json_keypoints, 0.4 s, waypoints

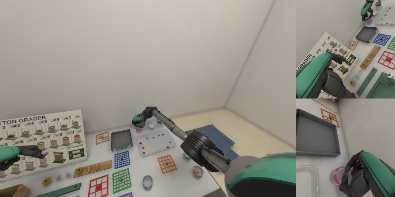R 653 -196 48, 10 -10 -99, 69 72 0, 2, tips 18 33 107, 18 58 108, 7 44 68, -10 41 60, -21 40 54. L 403 269 251, 1 0 -100, -87 49 -1, 96, tips 15 12 123, 24 -105 124, 6 -106 125, -10 -40 66, -22 -39 60. Base. Camera 105 -35 617, 80 -35 -48, -39 -92 2
{"right": {"points": [640.9, -183.7, 166.4, 645.3, -203.7, 47.6, 660.8, -187.5, 47.6], "thumb": [17.6, 33.5, 106.5], "index": [18.3, 58.0, 107.7], "middle": [6.6, 43.8, 67.7], "ring": [-10.1, 40.8, 60.0], "little": [-21.2, 40.3, 54.2]}, "left": {"points": [402.0, 269.2, 370.6, 352.3, 297.7, 250.2, 453.7, 241.3, 250.9], "thumb": [15.1, 12.3, 123.0], "index": [23.9, -105.4, 124.3], "middle": [6.0, -106.2, 125.3], "ring": [-10.2, -39.7, 66.0], "little": [-21.7, -38.6, 59.9]}, "base": [0.0, 0.0, 0.000]}

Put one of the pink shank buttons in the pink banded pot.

{"right": {"points": [640.9, -183.9, 166.5, 642.1, -207.1, 47.7, 663.9, -184.4, 47.7], "thumb": [17.6, 27.8, 106.3], "index": [17.4, 65.8, 107.6], "middle": [6.6, 43.8, 70.7], "ring": [-10.1, 40.3, 62.5], "little": [-21.2, 40.3, 56.2]}, "left": {"points": [401.9, 269.1, 370.6, 352.2, 297.6, 250.3, 453.6, 241.2, 251.0], "thumb": [15.1, 12.0, 123.1], "index": [23.1, -105.7, 124.2], "ring": [-10.2, -39.8, 65.9], "little": [-21.1, -38.6, 60.3]}}
